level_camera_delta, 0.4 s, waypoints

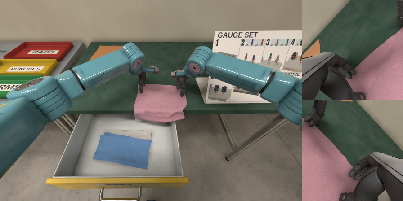R 143 443 457, 0 99 -16, -4 16 99, 44, tips 15 16 125, 21 73 125, 4 76 125. L -45 442 480, 0 99 -16, -4 -16 -99, 46, tips 15 -16 124, 21 -77 125, 4 -77 125. Base. Head 0 49. Camera 1312, 0 75 66, 100 0 0

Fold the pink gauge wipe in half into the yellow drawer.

R500504512501500500504t500500500i500505500m500503501 L500504510500500500503t500500500i500494500m500499500 B500500500
